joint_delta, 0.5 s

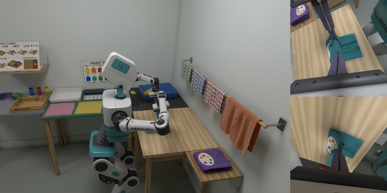R joints 104 37 -81 116 -75 77 -14, 393 -24 144, 11 40 -91, -99 -6 -14, 3. L joints 111 48 -90 114 115 -74 -36, 401 83 145, 5 -41 -91, -97 20 -15, 5. Torso joints 208. Base. Camera -9 -1401 1024, 17 88 -44, 98 -18 2

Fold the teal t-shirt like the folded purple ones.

R494501476603468475525497 L483528497616461518508502 B500500500
